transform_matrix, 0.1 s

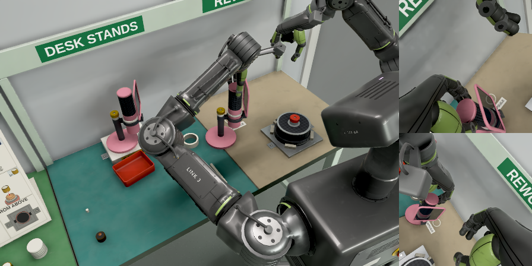R 486 -105 1101, -2 0 -100, 83 56 -1, 30, tips 15 24 124, 24 69 125, 6 69 125, -10 40 66, -21 39 59. L 508 46 1015, -1 0 -100, -98 18 1, 34, tips 15 -22 124, 24 -72 125, 6 -72 125, -10 -43 56, -22 -42 51. Base. Camera -218 433 1647, 67 -24 -71, -38 -92 -4
right matrix: -0.557 0.831 -0.016 0.486 0.831 0.557 0.001 -0.105 0.010 -0.013 -1.000 1.101; gripper: 0.030; thumb: 0.015 0.024 0.124; index: 0.024 0.069 0.125; middle: 0.006 0.069 0.125; ring: -0.010 0.040 0.066; little: -0.021 0.039 0.059
left matrix: -0.177 -0.984 -0.013 0.508 -0.984 0.177 -0.002 0.046 0.004 0.012 -1.000 1.015; gripper: 0.034; thumb: 0.015 -0.022 0.124; index: 0.024 -0.072 0.125; middle: 0.006 -0.072 0.125; ring: -0.010 -0.043 0.056; little: -0.022 -0.042 0.051
base: 0.000 0.000 0.000

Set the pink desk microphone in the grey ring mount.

right matrix: -0.557 0.831 -0.016 0.486 0.831 0.557 0.001 -0.105 0.009 -0.013 -1.000 1.101; middle: 0.006 0.070 0.125
left matrix: -0.177 -0.984 -0.012 0.508 -0.984 0.177 -0.001 0.046 0.003 0.012 -1.000 1.008; gripper: 0.020; thumb: 0.017 -0.048 0.116; index: 0.022 -0.058 0.121; middle: 0.006 -0.059 0.120; ring: -0.010 -0.044 0.056; little: -0.021 -0.041 0.052
